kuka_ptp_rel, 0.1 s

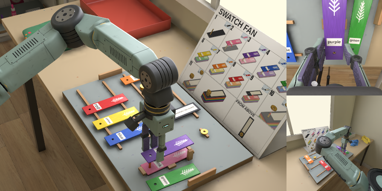R joints 1 111 84 97 69 94 95, 531 -401 90, 0 0 -100, -27 -96 0, 39. Torso joints 552. Base. Camera -49 -916 903, 56 54 -63, 70 -71 1

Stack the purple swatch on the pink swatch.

PTP_REL {A1 -0.17, A2 -0.12, A3 0.07, A4 0.40, A5 0.31, A6 -0.36, A7 -0.17}
GRIP(30.0)
